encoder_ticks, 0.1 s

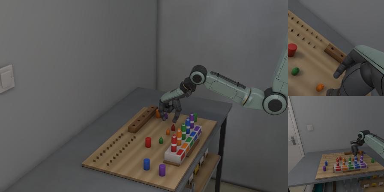R joints -23 5 107 -7 -76 11, 566 203 94, -1 0 -100, 98 20 -1, 17, tips 20 31 149, 20 81 150, 8 52 89, -14 48 80. Torso joints 700. Base. Camera -293 1582 899, 54 -74 -39, -81 -59 0
1783,2104,3265,1966,1184,2176,17,20,31,149,20,81,150,8,52,89,-14,48,80,700,0,0,2048

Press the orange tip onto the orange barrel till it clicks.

1783,2100,3261,1965,1197,2177,17,20,31,149,20,81,150,8,52,89,-14,48,79,700,0,0,2048
